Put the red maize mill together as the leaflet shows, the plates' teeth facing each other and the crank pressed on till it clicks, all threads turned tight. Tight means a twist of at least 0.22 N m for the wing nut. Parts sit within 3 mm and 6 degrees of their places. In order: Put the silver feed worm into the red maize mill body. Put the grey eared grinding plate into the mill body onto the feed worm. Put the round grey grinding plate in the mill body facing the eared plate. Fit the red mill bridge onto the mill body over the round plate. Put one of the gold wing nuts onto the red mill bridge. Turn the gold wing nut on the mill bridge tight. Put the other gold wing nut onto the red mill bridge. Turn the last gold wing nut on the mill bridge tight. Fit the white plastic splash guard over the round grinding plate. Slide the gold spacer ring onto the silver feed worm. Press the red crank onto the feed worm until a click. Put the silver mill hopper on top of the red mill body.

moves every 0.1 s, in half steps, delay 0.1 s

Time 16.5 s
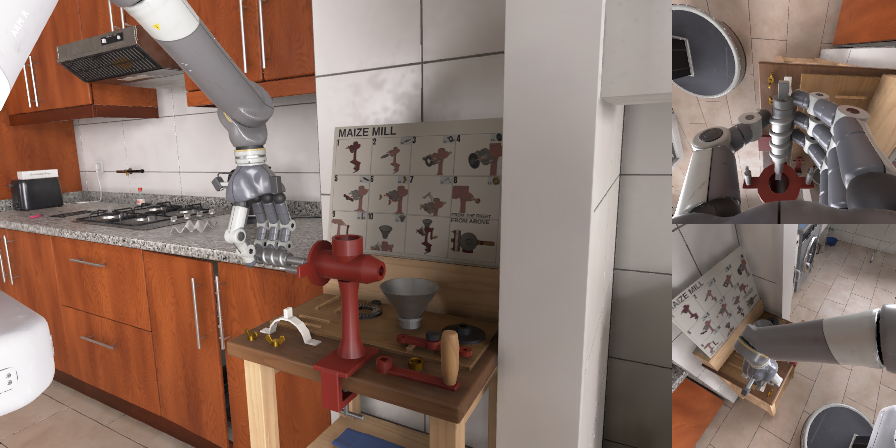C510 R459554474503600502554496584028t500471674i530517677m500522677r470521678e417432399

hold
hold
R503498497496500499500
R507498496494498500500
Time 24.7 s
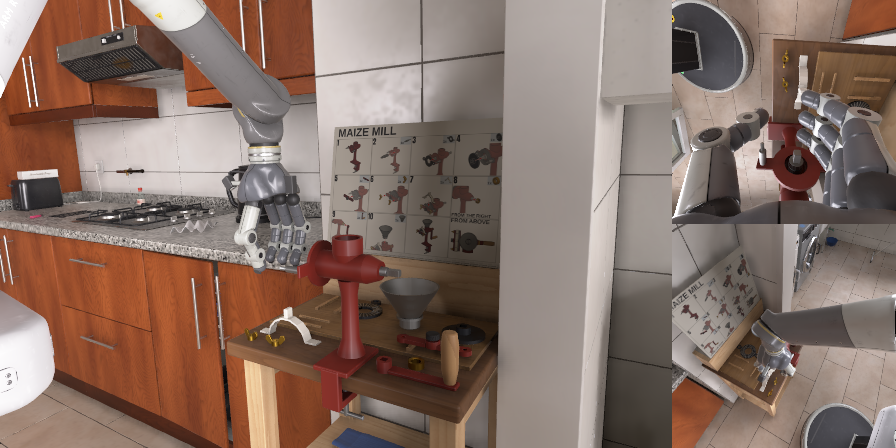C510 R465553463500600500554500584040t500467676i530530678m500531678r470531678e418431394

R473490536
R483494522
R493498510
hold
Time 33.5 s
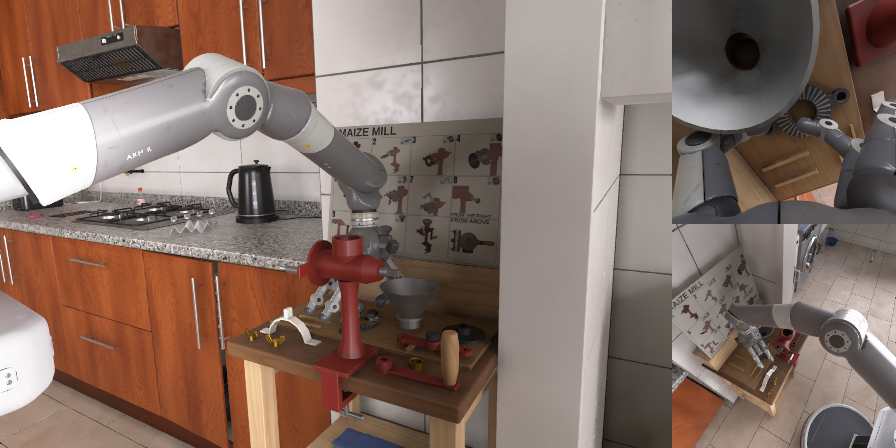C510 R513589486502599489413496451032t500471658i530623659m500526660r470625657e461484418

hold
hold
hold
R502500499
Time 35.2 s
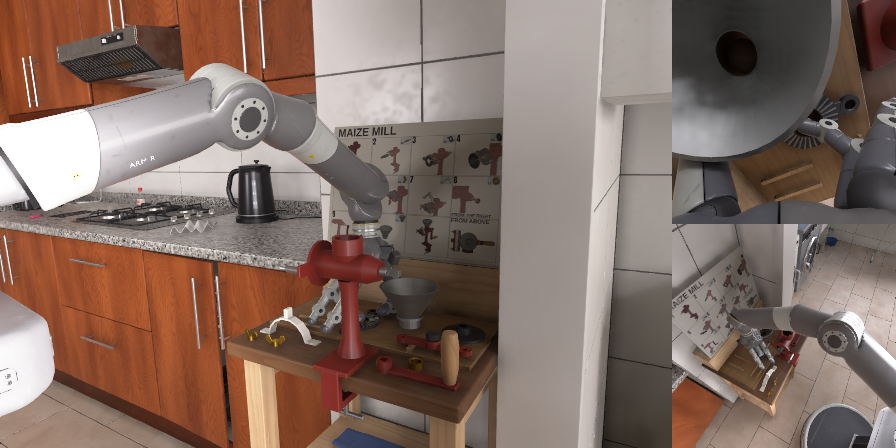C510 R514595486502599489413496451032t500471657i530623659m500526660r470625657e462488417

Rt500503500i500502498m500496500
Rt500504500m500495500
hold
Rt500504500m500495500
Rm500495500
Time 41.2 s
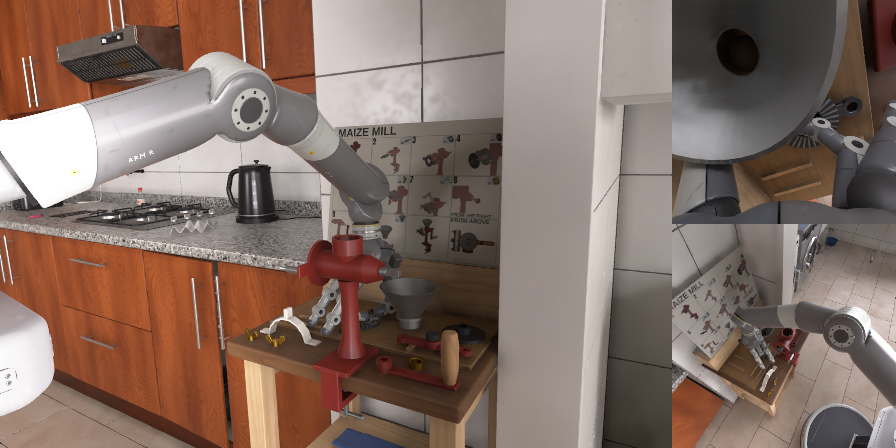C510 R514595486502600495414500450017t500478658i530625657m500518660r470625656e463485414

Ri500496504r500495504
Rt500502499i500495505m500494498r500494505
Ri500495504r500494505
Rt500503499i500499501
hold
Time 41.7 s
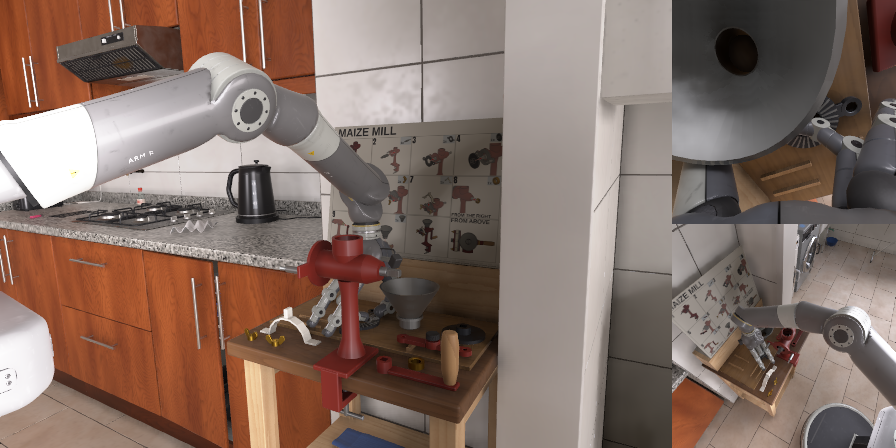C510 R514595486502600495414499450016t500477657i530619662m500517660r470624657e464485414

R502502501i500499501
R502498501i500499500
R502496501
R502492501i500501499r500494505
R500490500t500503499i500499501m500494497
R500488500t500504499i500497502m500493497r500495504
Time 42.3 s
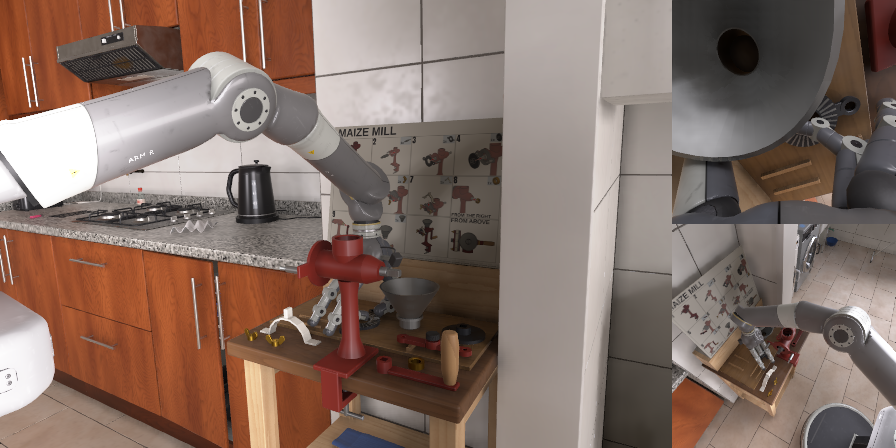C510 R514594486502600495414499450016t500478658i530619661m500517660r470622659e463484414

R500488500t500505498i500496503m500492496r500495504
R500488500i500495503m500491496r500495504
R500490500t500506497i500494504m500490495r500493505
Ri500493505m500489494r500493505
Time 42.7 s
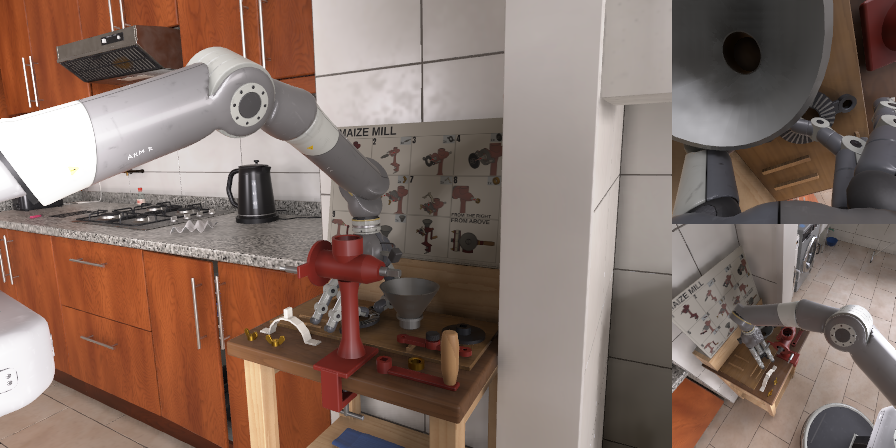C510 R514592486502600495414500450015t500478658i530616664m500517661r470616664e463483414

Rt500507497i500494504m500488493r500493504
Ri500495504m500487493r500494504
Rt500508496m500486492
R500494500i500499501r500499501
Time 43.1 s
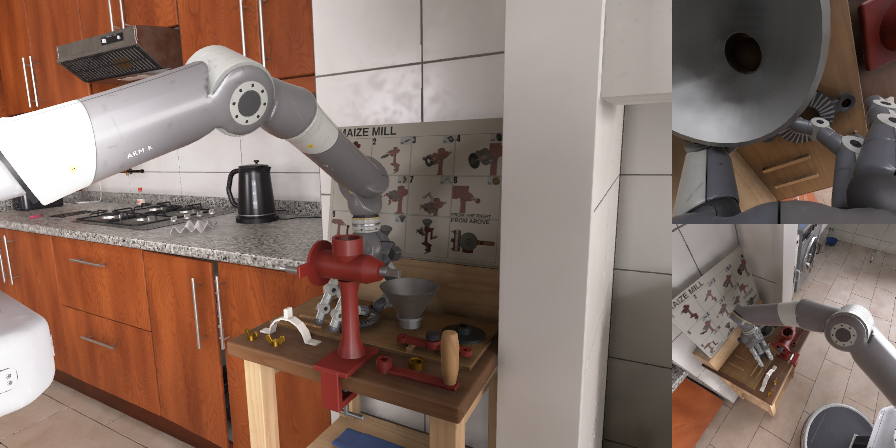C510 R514591486503600495414500450015t500478658i530609669m500517661r470608669e463482413

R500490500t500509496m500485491r500501499
R500488500i500501499m500484490
R498486499t500509496m500483490
R498484501t500510495m500482489
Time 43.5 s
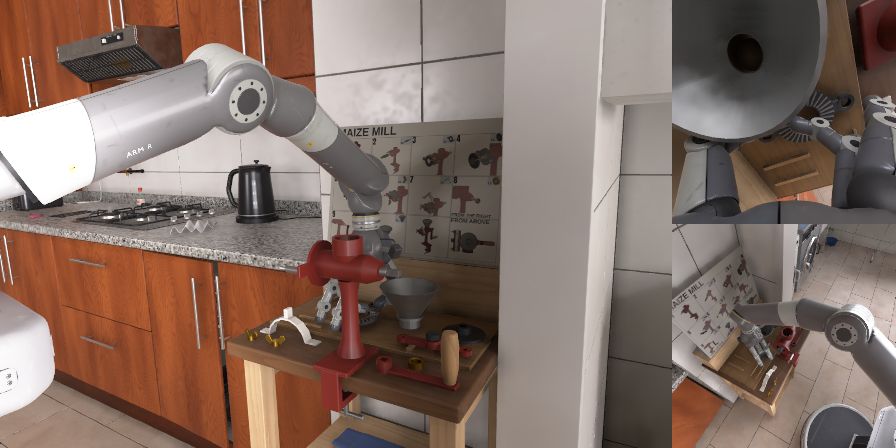C510 R514590486503600495414500450015t500479658i530607670m500517661r470607670e463482413

R497482503
Ri500499500m500480488
Rt500511495i500499501m500480487r500499501
R500498500
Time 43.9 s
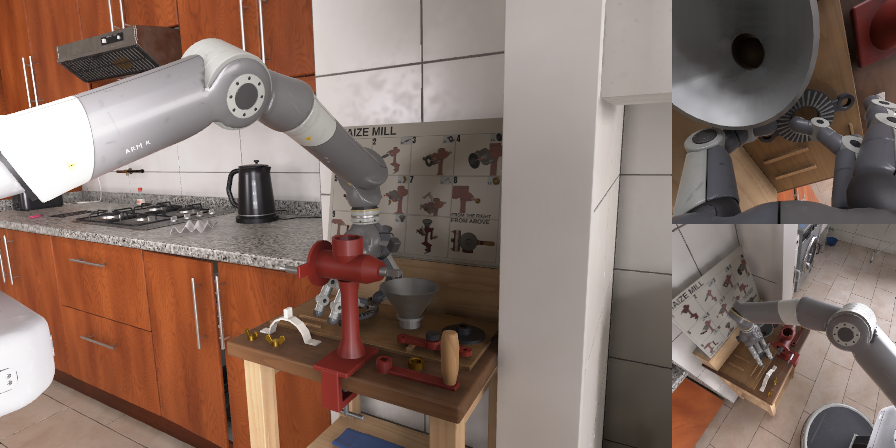C510 R514587487503600495414500450015t500479658i530608669m500517662r470608669e462480413

Rt500512494i500498501m500478486r500498501
hold
Rt500513493i500498501m500477484r500498501
R494496500501504498500
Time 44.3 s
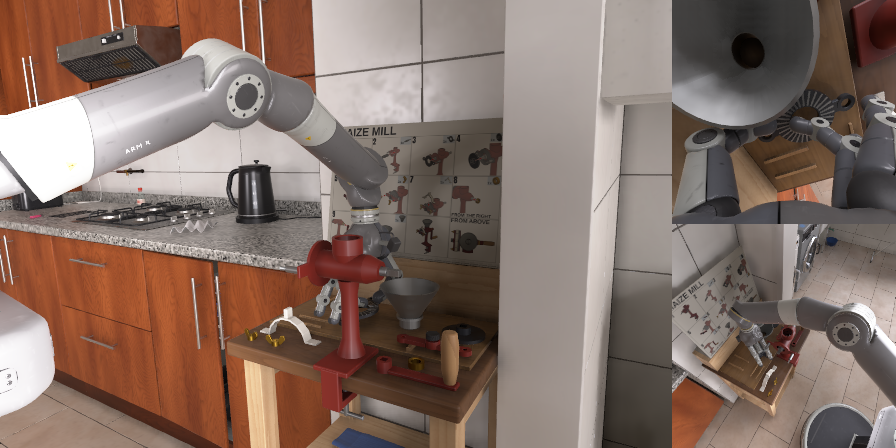C510 R514587487503600495414500450015t500479658i530605671m500517662r470606670e462480413

R482488505498514493500i500498501m500476483r500498502
R472478511495522488500
R465474513496528484500t500514492i500497502m500474482r500497502
R466474511497530482500
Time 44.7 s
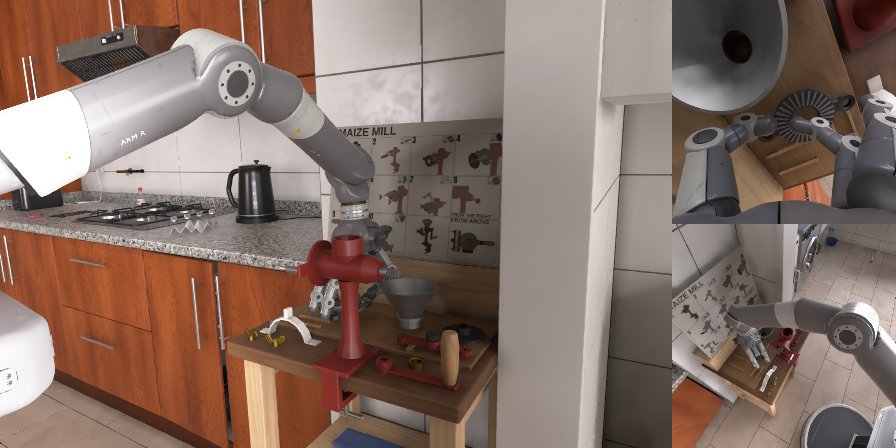C510 R510584488507600493409504458015t500479658i530604672m500517662r470605672e459476415

R466474509495530482500t500515491i500498501m500473481
R466476509495532482500t500516491i500497501m500473480r500498501
R469478508497532481500
R472480505500530479500i500498501m500471479r500497501
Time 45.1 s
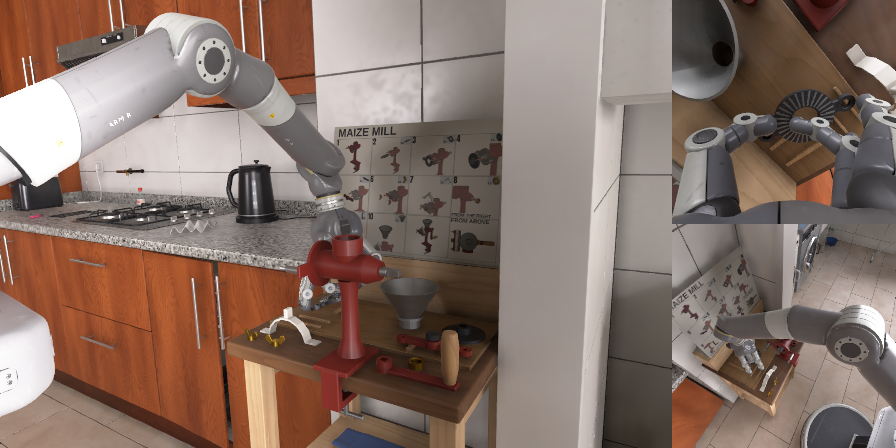C510 R502579490520597487403518484015t500479658i530601673m500517662r470602673e449469420

R472482503500530479500t500517490i500498501m500471478
R475484501501530482500m500470478r500497501
R477484502501530480500t500518489i500497502m500470477r500498501
R480484499502530478500
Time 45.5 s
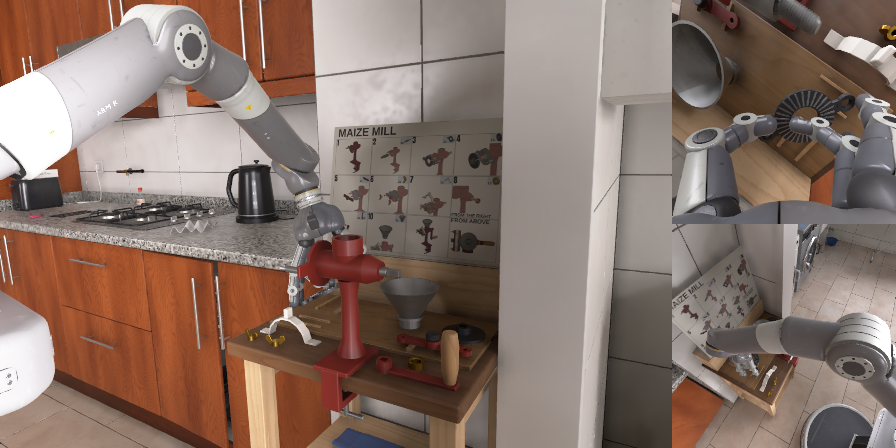C510 R497576491530594482405531504015t500479659i530600673m500517662r470599674e440464424

R478486498502528478500t500519489i500496502m500468476r500498501
R478486498504528478500
R480486497506528479500i500495502r500498501
R481488495506528477500
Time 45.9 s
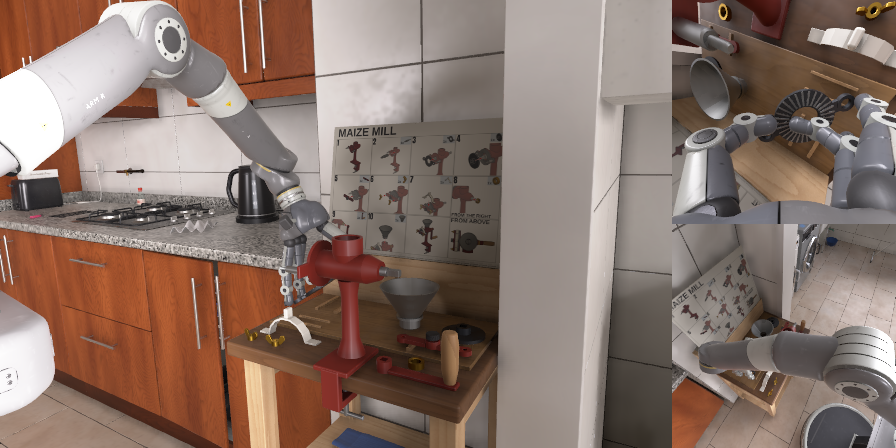C510 R492572490542587476417548528015t500479659i530599674m500517662r470597675e431462428

R481488495506528477500
R481490495506526477500
R483488493507524475500
R484490491509524475500
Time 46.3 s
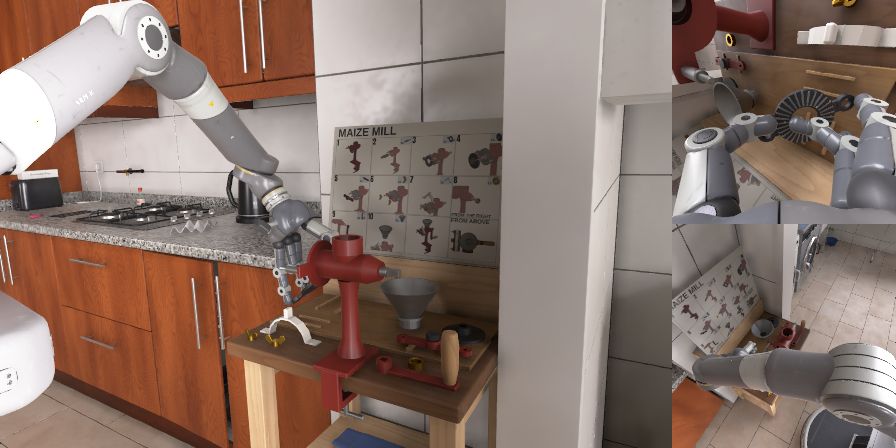C510 R489570489552580471435559547015t500479659i530599674m500517662r470596676e423461431

R484490491511524476500
R486490492511524474500e474502511
R486492490511524474500
R486494490511522474500
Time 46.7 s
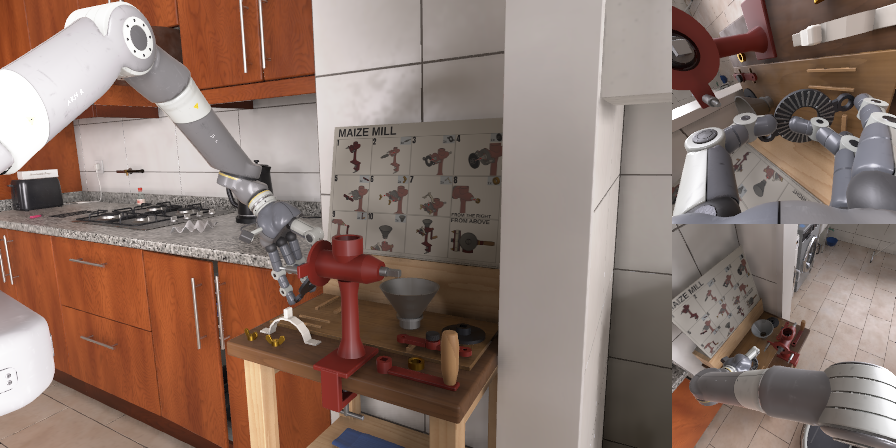C510 R486568487560573467455565561015t500479659i530599674m500517662r470596676e416461434

R485492487512522472500
R488494490510516478500
R495498495505508489500
R501498498
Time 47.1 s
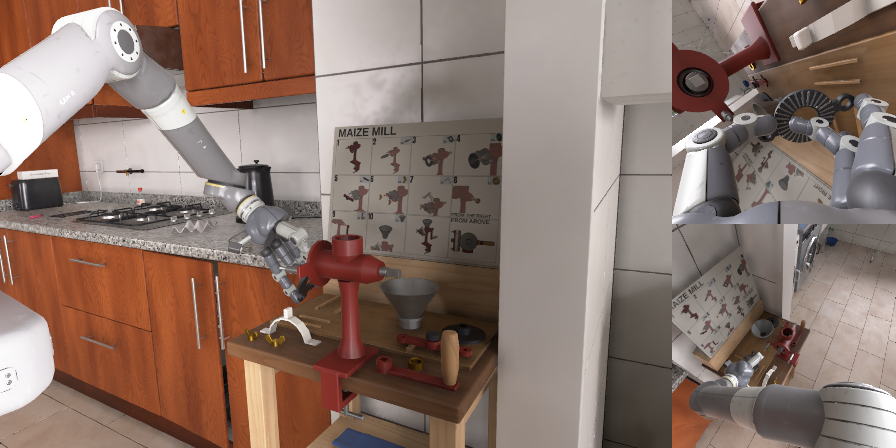C510 R483566485568563463479565573015t500479659i530599674m500517662r470596676e409462437

hold
hold
R493496494507508490500m500468474r500499500
R489494489513516477500
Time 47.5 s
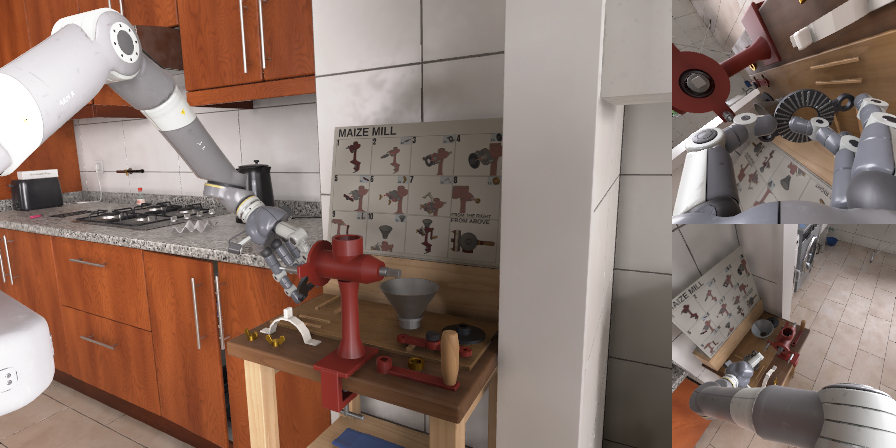C510 R483566485569562463481565573015t500479659i530599674m500517662r470596676e409462437

R485494486516518473500
R487494486516518471500
R490494485516518471500
R490494485516516471500
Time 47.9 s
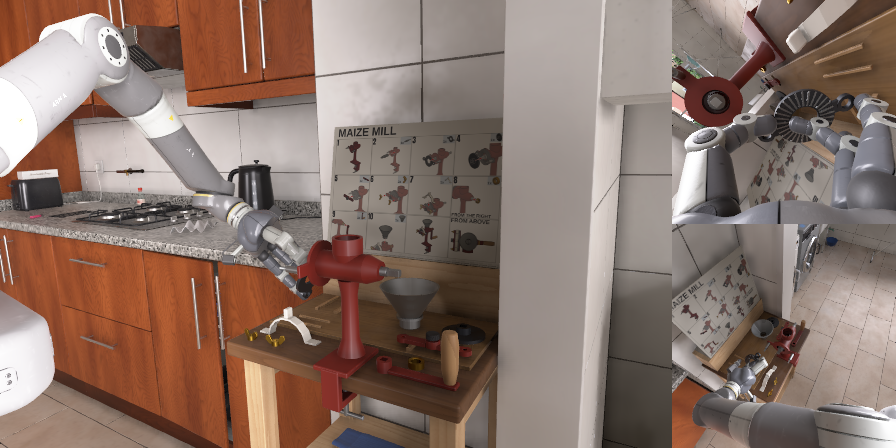C510 R481565482575553460502558581015t500479659i530599674m500517662r470594676e403464439

R488494484518514472500
R489494480518514472500
R491494481518512472500
R491496481519512470500
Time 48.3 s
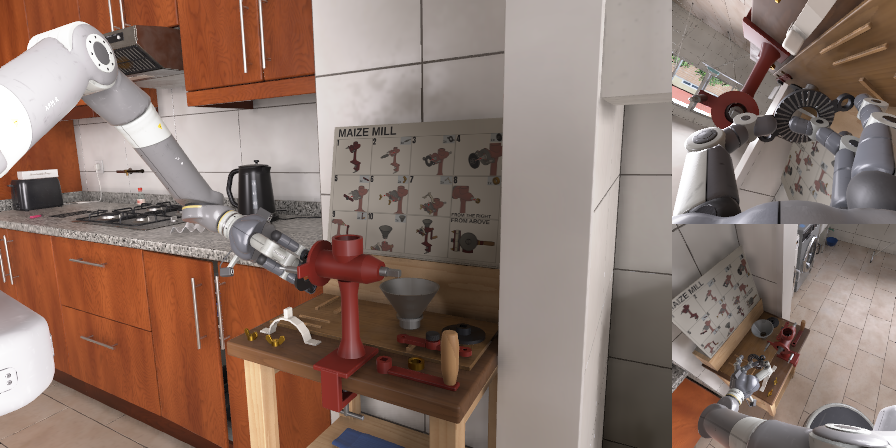C510 R479563478581540457525542587015t500479659i530599674m500517662r470594676e397466442

R489496480519512470500
R489494480519510470500
R491494481519508470500
R491496479519508470500
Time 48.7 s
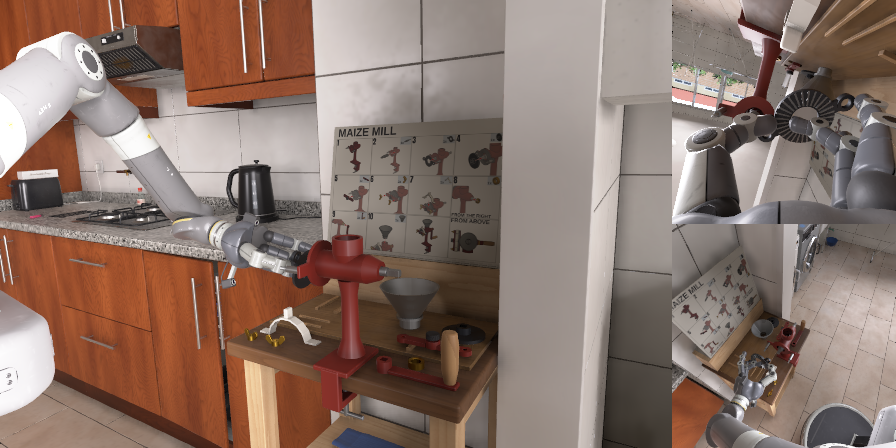C510 R477562474585527456540521589015t500479659i530599674m500517662r470594676e390469444

R491494479521506470500
R490494476521506470500
R489494474521506470500e481518507
R490494475521504470500e481518507
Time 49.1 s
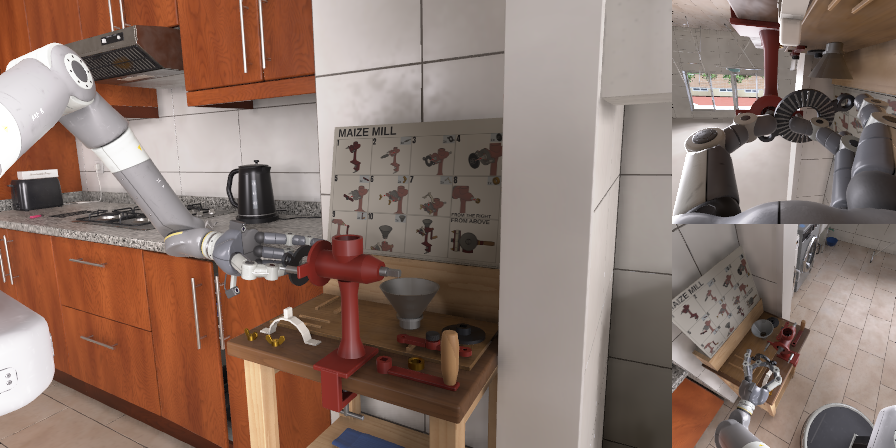C510 R474561468588514455546496589015t500479659i530599674m500517662r470594676e385473446

R490494475521502470500e479518507
R489494472521502470500
R491494473519500470500
R493492471518500472500
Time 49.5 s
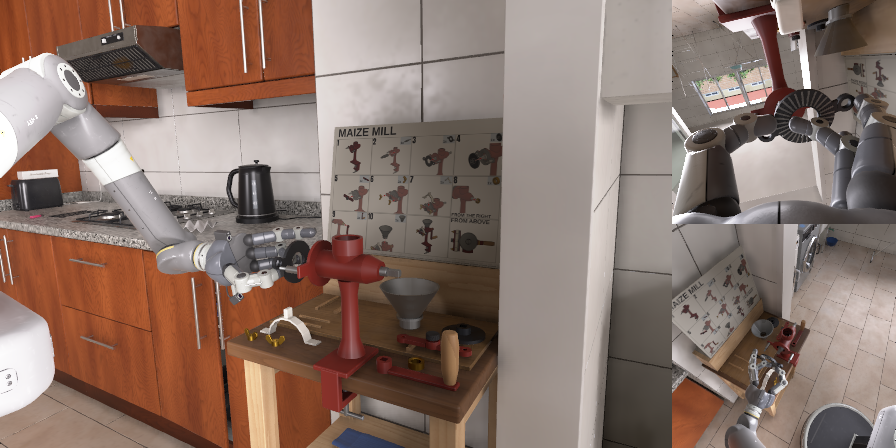C510 R472559463589501454544472585015t500479659i530599674m500517662r470594676e380476447

R499494475514500479500
R506496479510500488500
R508498486504500495500
R508498492
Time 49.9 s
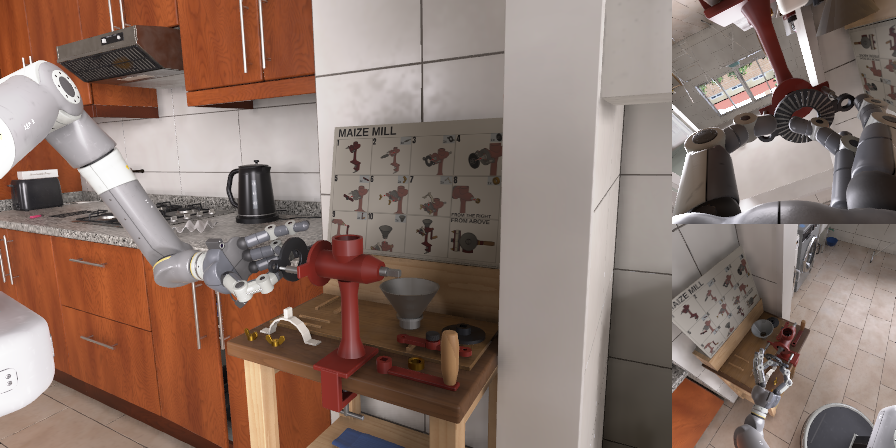C510 R472558458589494455539458582015t500479659i530599674m500517662r470594676e377479448

R505500495
hold
R500500500501500498500
R498498499
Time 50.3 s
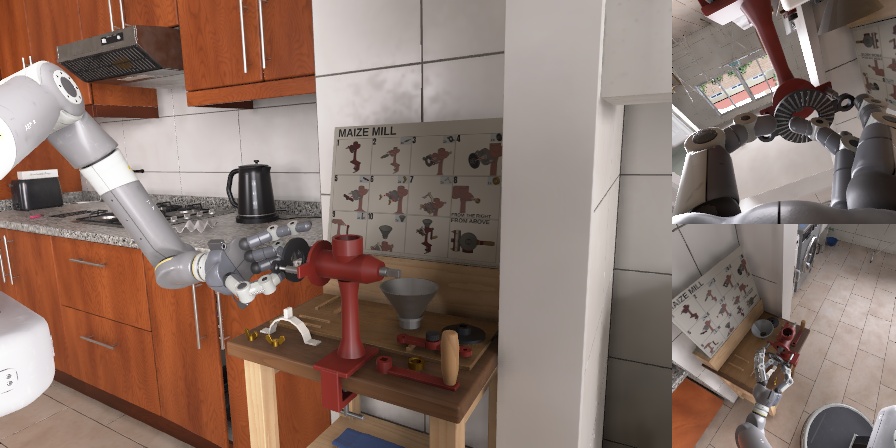C510 R473558457589493455539458582015t500479659i530599674m500516662r470594676e378479448

hold
R502498499501500502500
R505498497503500503500
R508498494
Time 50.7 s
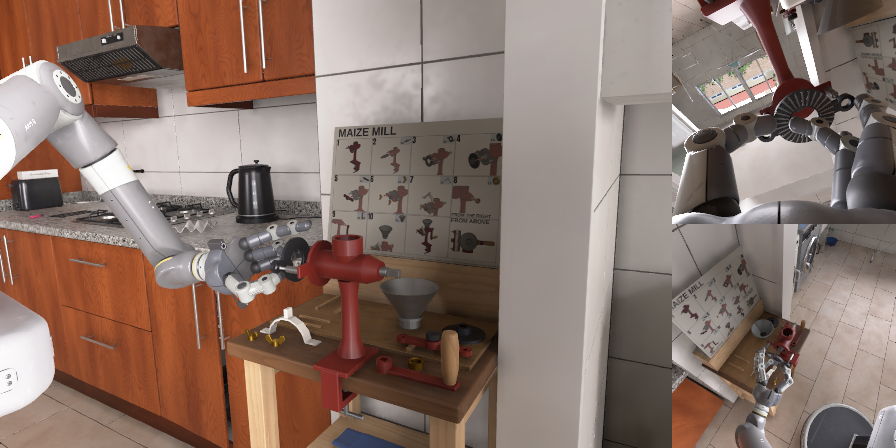C510 R474558457589494455539458582015t500479659i530599674m500516662r470594676e378479448

R513498491501502502500
R518500488
R520500487
R515498490
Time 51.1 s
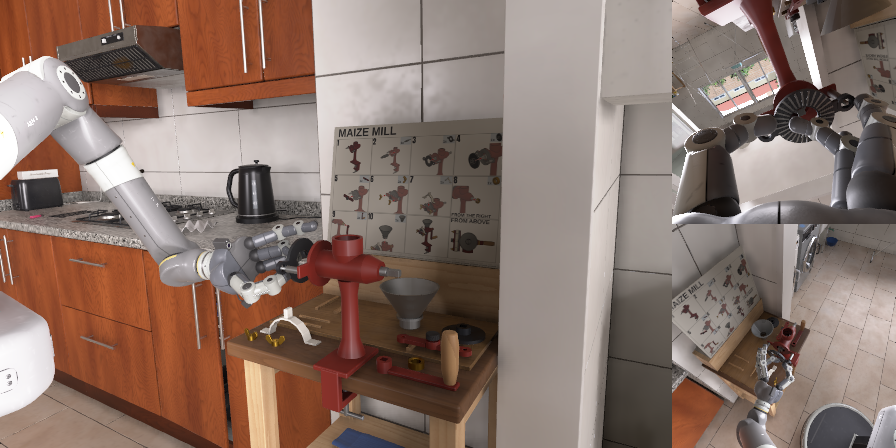C510 R477558455588495454540458581015t500479659i530599674m500516662r470594676e380478448

R510498493
R508500494
R508498494
hold
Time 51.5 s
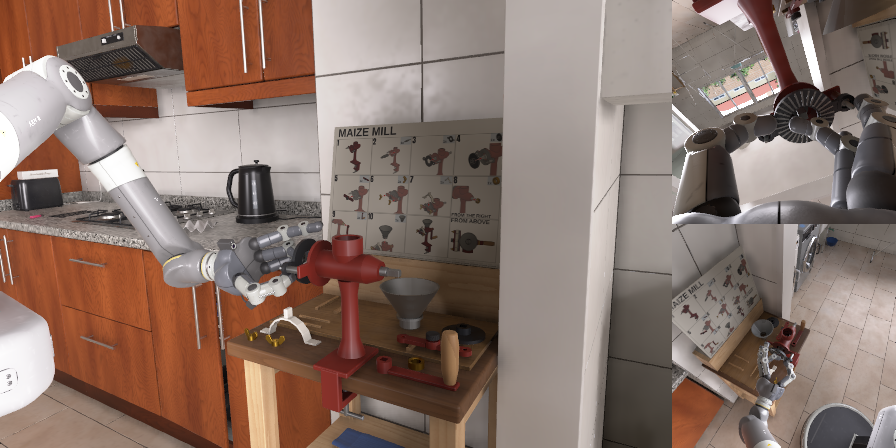C510 R479558453589495454540457581015t500479659i530599674m500516662r470594676e381477448

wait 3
Rt500514492i500497502m500474481
R498500499t500505498i500499501m500490495
Rt500499500i500499500m500501500
Rt500498500i500499500m500502500
Rt500496500m500504500
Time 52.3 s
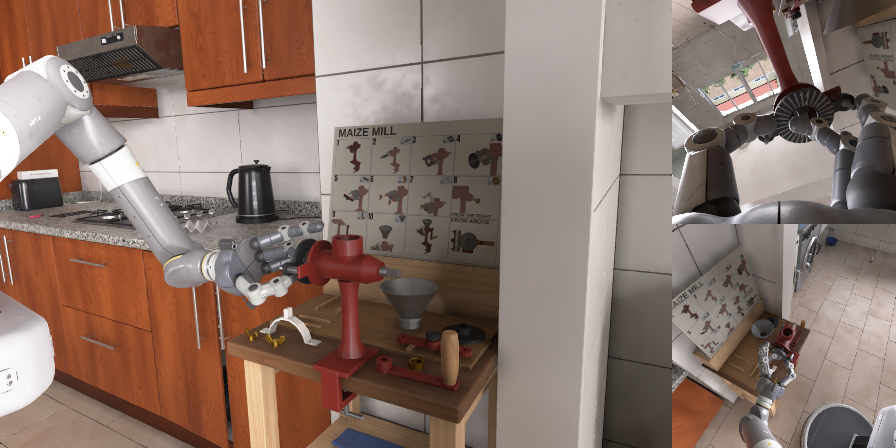C510 R479558453589495454540457581015t500478659i530599674m500516662r470594676e382477448

Rt500495500m500505500
Rt500493499i500507496m500510499r500514493
Rt500496499i500516491m500507499r500520489
Ri500518489m500505499
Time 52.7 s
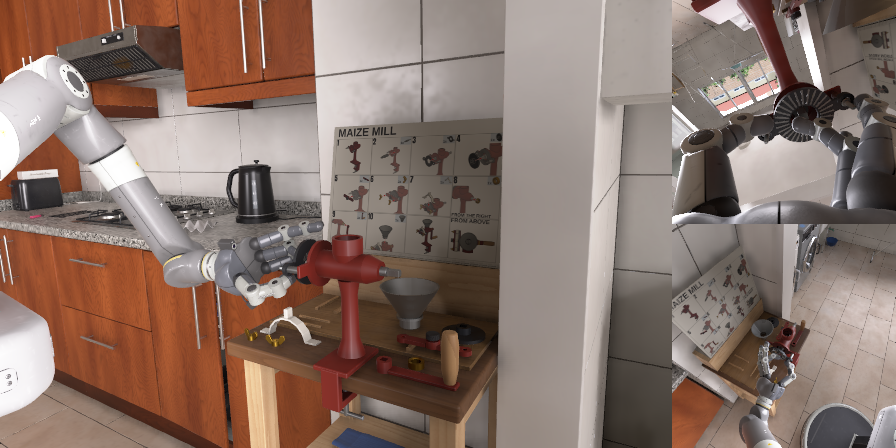C510 R479558453589495454540457581025t500474659i530599674m500522662r470597675e382477448

Ri500515490r500515489
Ri500512491r500512491
Ri500509493r500510492
Rt500497500m500503499
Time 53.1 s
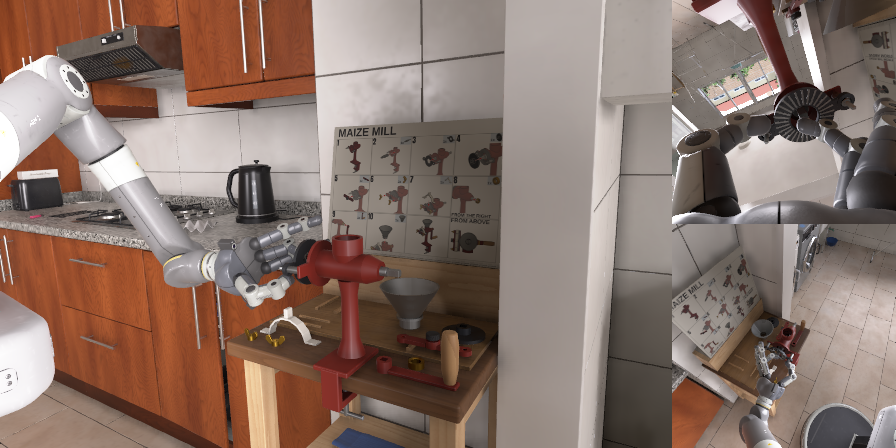C510 R479558453589495454540457581032t500471658i530619662m500526661r470618662e382477448

R495500505t500495500m500505499
R489498509
R500492516501504502500m500503500r500501499
R513488522503510505500
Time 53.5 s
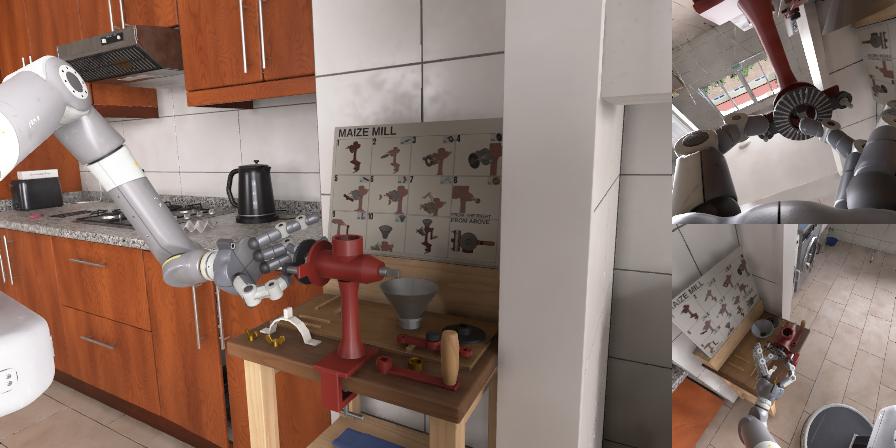C510 R478558454589495454540457581039t500468658i530625657m500530660r470624657e381477448

R521486522503512505500
R522488519503510503500
R521492508504506501500
R522496496502504501500
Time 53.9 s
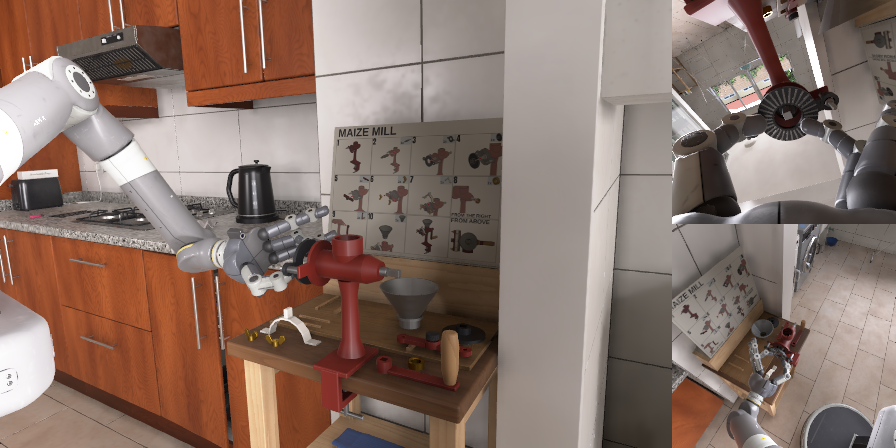C510 R481555459585499447548457577041t500467658i530625657m500531660r470625657e384478448

R522498489
R520500489
R516500488
R513500489
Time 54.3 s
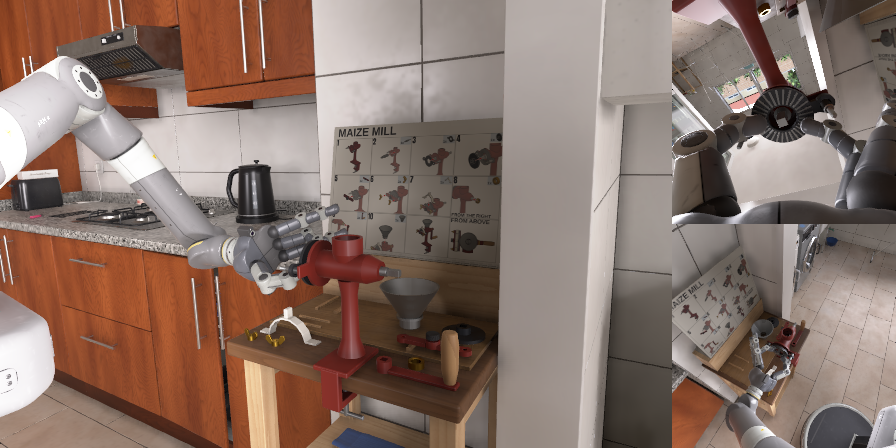C510 R485555457584500445549457575041t500467658i530625657m500531660r470625657e387478448

R510500494
R505500497
Rm500501501
hold
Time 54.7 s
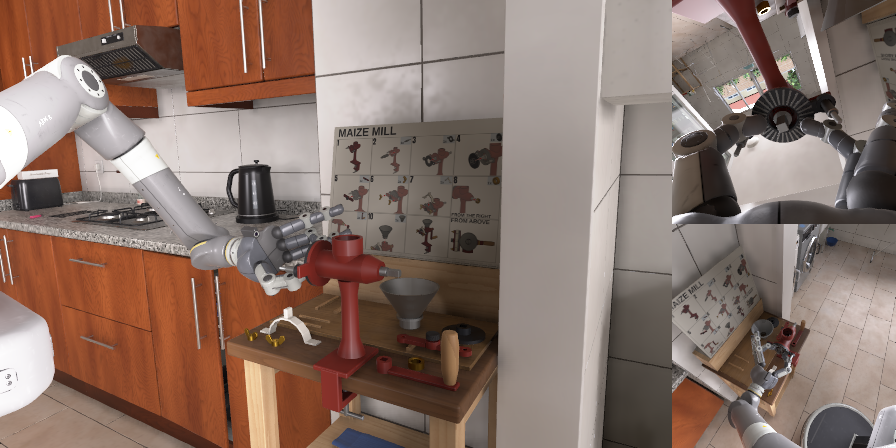C510 R488555456584500445549456575041t500467658i530625657m500531659r470625657e388478448

hold
R495500503m500502501
R485500508
R467500520m500501500
R452500532e479504500
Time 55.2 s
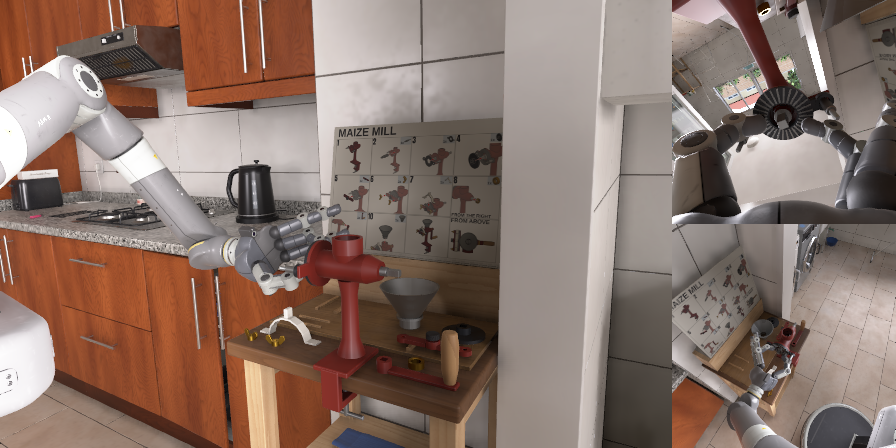C510 R486555457584500446549456576043t500466658i530625657m500532660r470625657e387478448

R442500538m500499500
R444498536
R464500523
R488500507
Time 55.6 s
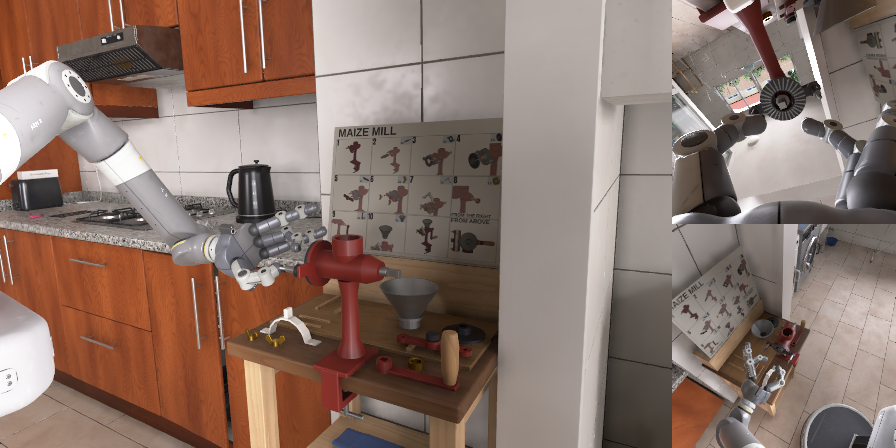C510 R473555465584500446549456576042t500466658i530625657m500532660r470625657e382479448

hold
hold
hold
Rt500493508i500495504m500507507r500495505
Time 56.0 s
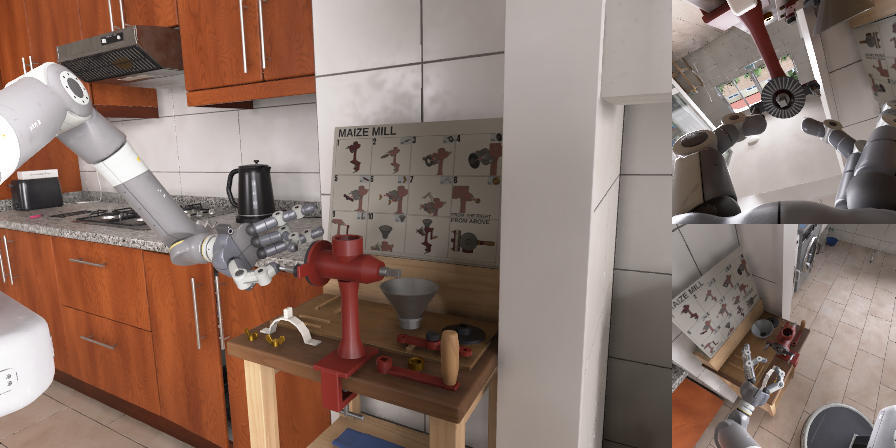C510 R473555465584500445549456576042t500466658i530625657m500532660r470625657e381480449

Rt500478517i500485512m500525517r500485512
Rt500457519i500474517m500546518r500473518
Rt500450512i500471517m500550511r500475516
Rt500464504i500479511m500534502r500479511
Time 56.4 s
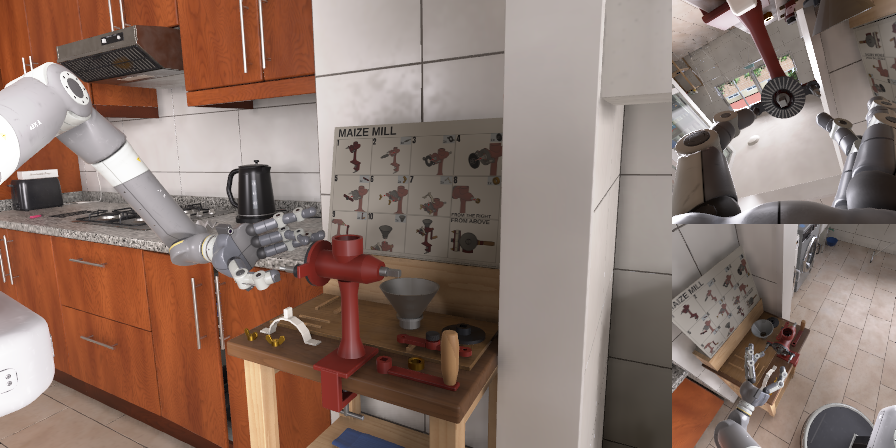C510 R473555465584500445549456576103t500439676i530607670m500565679r470607670e381480449

Rt500481499i500489505
Rt500491498m500504499
Rt500495498
R501498502t500501498i500495500m500497499r500495500
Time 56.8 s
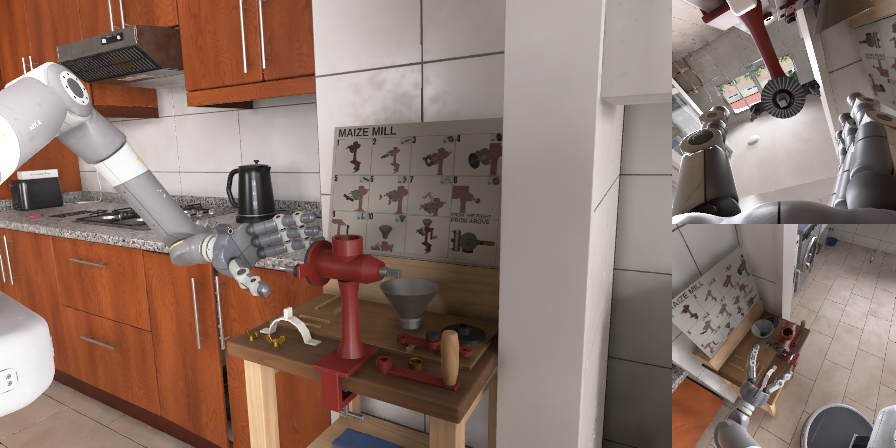C510 R473555465584500445549456576152t500410677i530591678m500589678r470592678e381480449

R506488510501500504500t500510499i500487500m500489500r500487500
R512474518504500509500t500511500m500489500
R518464524507500512500t500511500i500489500m500489500r500489500
R521460529508500515500t500508500i500489500m500489500r500489500
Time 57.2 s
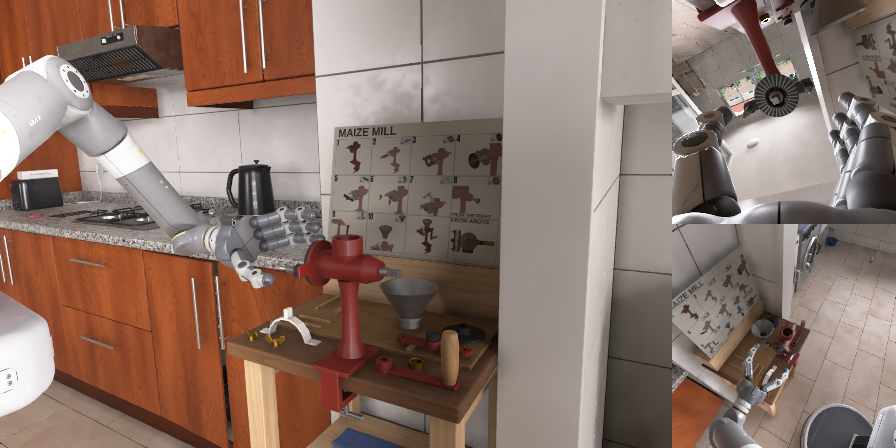C510 R474552468584503445550457575140t500417676i530580678m500580679r470580678e382477448

R523460529508500515500t500507500i500489500m500489500r500488500
R526462526508500515500t500505500i500489500m500489500r500489500
R530466525508498517500t500506500i500489500m500489500r500489500
R533470522510498517500t500507500i500489500m500489500r500488500
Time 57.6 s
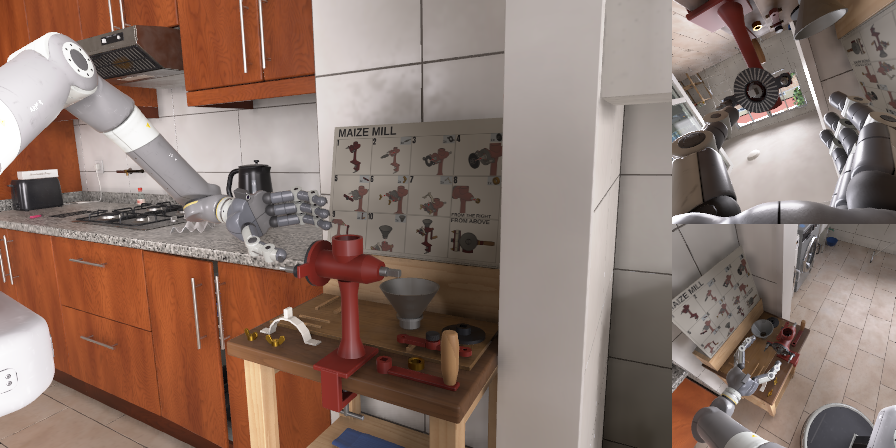C510 R480543474582518446556459572117t500426677i530566678m500566678r470566678e387470444

R534474518510500517500t500508499i500489500m500489500r500488500
R535476516510500517500t500509499i500489500m500489500r500488500
R538480513510498517500t500509499i500488500m500489500r500488500
R539484509510498517500t500510500i500488500m500489500r500488500
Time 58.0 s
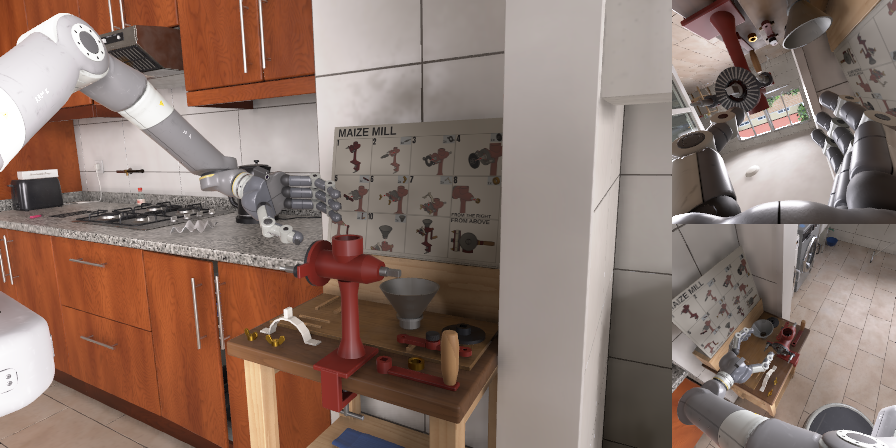C510 R487538478580530448561461570098t500434676i530555678m500555678r470554678e394464440

R540488505510500517500t500510500i500488500m500488500r500488500
R541492503510500517500t500511500i500488500m500488500r500488500
R541496501510498517500t500511500i500488500m500488500r500488500
R544498500510498517500t500511500i500490500m500489500r500495500
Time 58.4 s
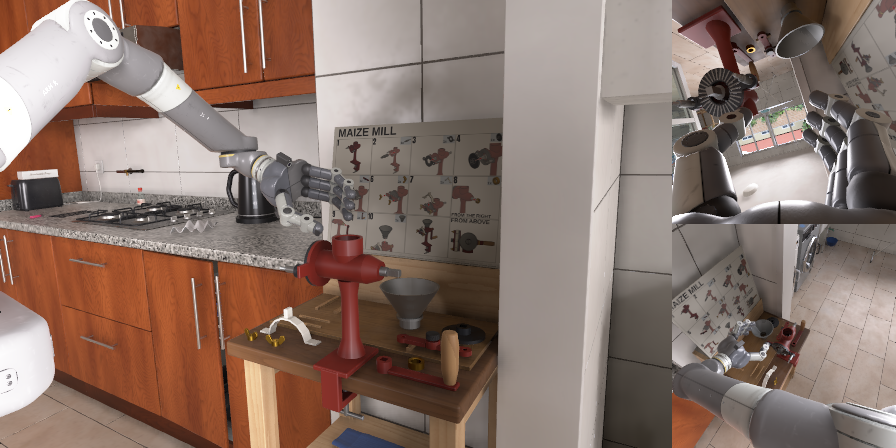C510 R496536480575544450565465567074t500444676i530541678m500541678r470540678e402460437

R544502498510498515500t500512500i500494500m500494500r500494500
R545506496510498515500t500512500i500496500m500496500
R546506492510498517500t500512500
R546508490510498517500t500501500
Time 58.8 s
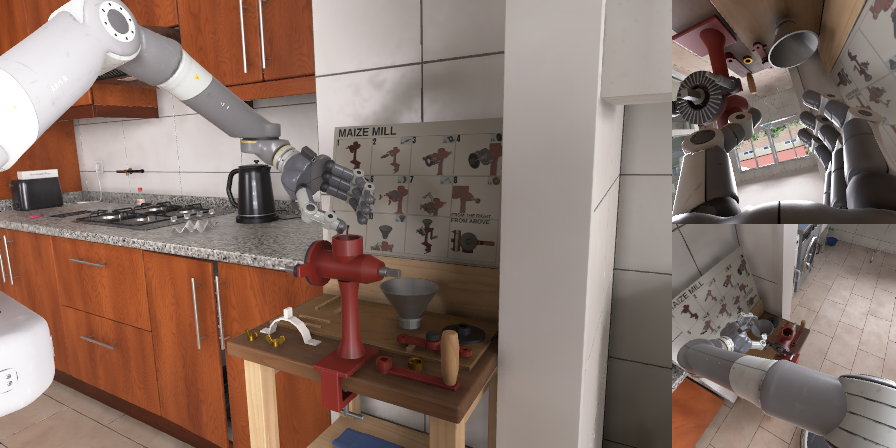C510 R506537479568558455569469565050t500458676i530531678m500531678r470531678e410458434

R544512489510498517500t500507499i500495499m500495499r500495499
R544514489510500517500t500504500i500500499m500500499r500499500
R545516488510500517500t500505500i500501500r500501500
R546518484510498517500t500503500i500501500m500501500r500501500
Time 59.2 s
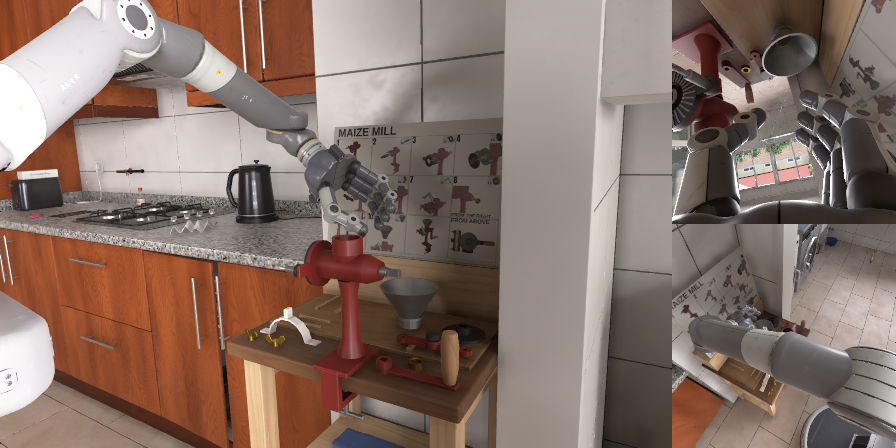C510 R515539477561568459572474564042t500463676i530528678m500529678r470528678e420457430

R546520484512498518500t500509497i500496499m500495499r500496498
R546522484512498516500t500502500i500501500m500500501r500501500
R546524484510498515500
R545526481510498515500m500503501r500503501
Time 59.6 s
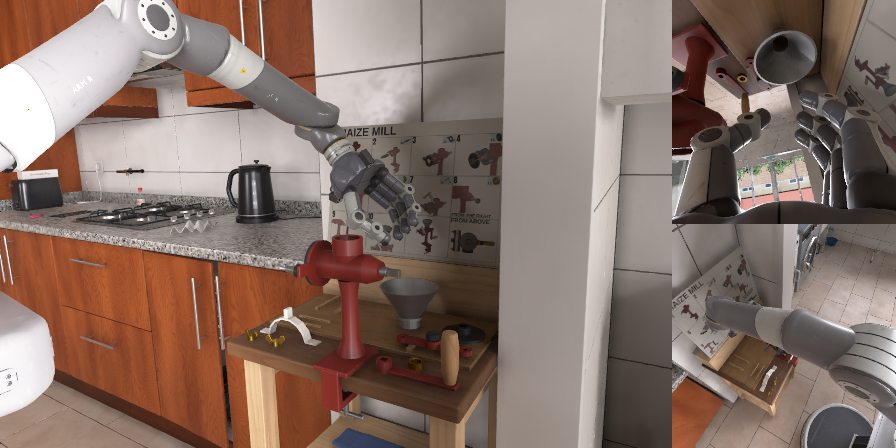C510 R525544474552578465575478562035t500470675i530528677m500527677r470528677e430458426

R543528481510498517500
R545530481510498517500
R545532481510498515500
R541534480510498515500
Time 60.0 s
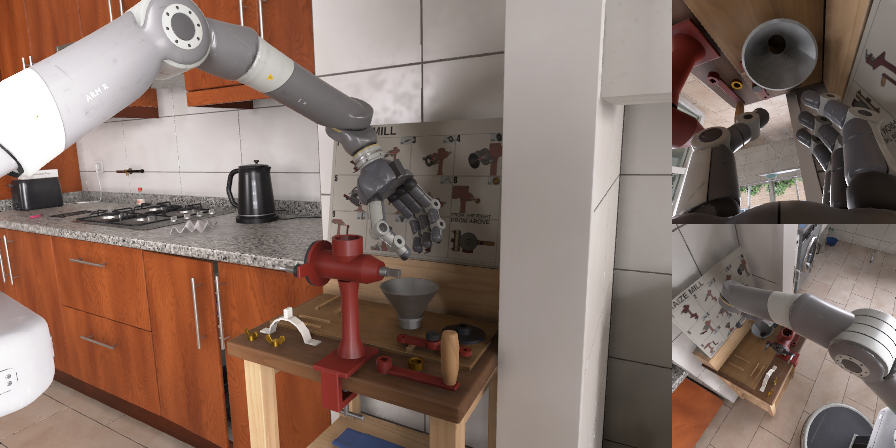C510 R534551470541586471577484562039t500467676i530530678m500530678r470530678e440462422

R539532480510498515500
R538534482512498518500
R538536482512500518500
R536538481510500515500
